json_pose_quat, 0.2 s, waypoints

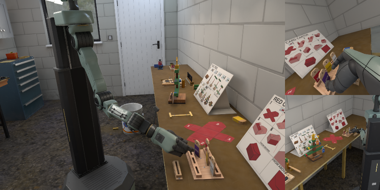R 847 49 70, 38 76 -53, 90 -45 -1, 28, tips 19 24 149, 20 89 150, 8 52 89, -13 48 80. Base. Camera 1334 -640 601, -71 63 -32, 68 73 -6
{"arm": {"position": [0.847, 0.049, 0.070], "rotation": [0.258, -0.744, -0.459, -0.412], "gripper": 0.028, "thumb": [0.019, 0.024, 0.149], "index": [0.020, 0.089, 0.150], "middle": [0.008, 0.052, 0.089], "ring": [-0.013, 0.048, 0.080]}, "base": [0.000, 0.000, 0.000]}

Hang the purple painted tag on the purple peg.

{"arm": {"position": [0.848, 0.052, 0.069], "rotation": [0.257, -0.744, -0.458, -0.412], "thumb": [0.020, 0.024, 0.149], "middle": [0.008, 0.052, 0.090]}}
